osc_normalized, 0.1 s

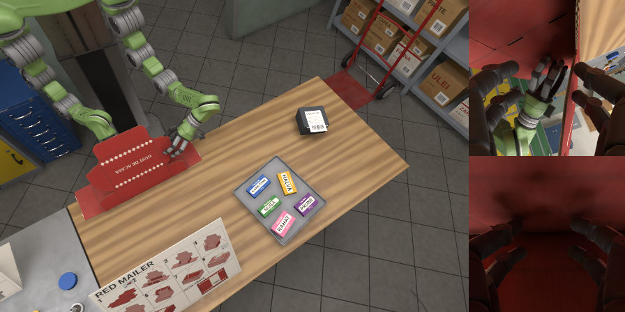R 576 -33 880, 77 9 -63, -11 99 0, 49, tips 18 -32 147, 18 33 146, -18 33 147, -18 -33 146. L 559 151 950, 7 -79 -61, 90 -21 37, 58, tips 18 36 146, 18 -38 147, -18 -38 147, -18 38 147. Base. Camera 1189 83 2009, -40 25 -88, 46 89 4

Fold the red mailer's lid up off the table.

[0.001, 0.002, 0.000, 0.000, 0.000, 0.000, 0.09, 0.000, 0.000, 0.000, 0.000, 0.000, 0.000, 0.000, 0.000, 0.000, 0.000, 0.000, 0.000, 0.001, 0.016, 0.004, 0.000, 0.000, 0.000, 0.07, 0.000, 0.007, 0.000, 0.000, 0.000, 0.000, 0.000, 0.000, 0.000, 0.000, 0.000, 0.000, 0.000, 0.000, 0.000]
